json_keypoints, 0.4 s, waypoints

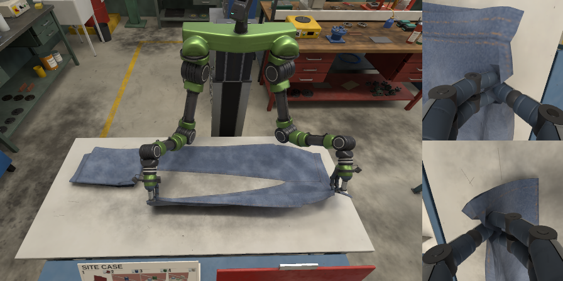R 620 -426 143, 29 0 -96, -96 0 -29, 0, tips 0 -7 146, 12 4 147, -12 5 147. L 598 470 160, 29 0 -96, 96 0 29, 0, tips 0 9 144, 12 -3 146, -12 -3 146. Base. Camera 1082 -175 1114, -65 3 -76, 3 100 1
{"right": {"points": [585.2, -425.6, 257.3, 629.6, -425.7, 145.4, 610.5, -425.7, 139.6], "thumb": [0.0, -6.9, 145.6], "index": [11.5, 4.3, 146.5], "middle": [-11.5, 5.0, 146.9]}, "left": {"points": [563.4, 470.6, 274.7, 607.5, 470.2, 162.6, 588.3, 470.2, 156.9], "thumb": [0.0, 9.1, 143.7], "index": [11.5, -3.2, 145.9], "middle": [-11.5, -2.7, 145.7]}, "base": [0.0, 0.0, 0.000]}

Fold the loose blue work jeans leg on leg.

{"right": {"points": [575.9, -427.0, 260.4, 622.6, -426.8, 149.4, 603.1, -426.9, 143.0], "thumb": [0.0, 22.7, 126.5], "index": [11.5, -18.6, 133.8], "middle": [-11.5, -18.7, 133.9]}, "left": {"points": [555.1, 471.0, 280.4, 601.0, 470.8, 169.1, 581.9, 470.8, 163.0], "thumb": [0.0, -15.8, 129.2], "index": [11.5, 17.5, 133.9], "middle": [-11.5, 17.5, 134.4]}, "base": [0.1, -0.1, 0.000]}
